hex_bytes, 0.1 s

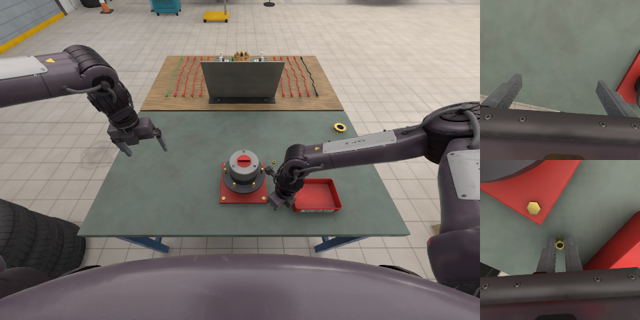R 153 664 245, 1 100 -1, 78 0 63, 12. L -321 466 365, 0 100 0, 98 0 18, 110. Base. Head 0 55. Camera 682, 0 82 57, 100 0 0

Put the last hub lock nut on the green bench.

800802806800800800BFF800800800800800800000800800800800800
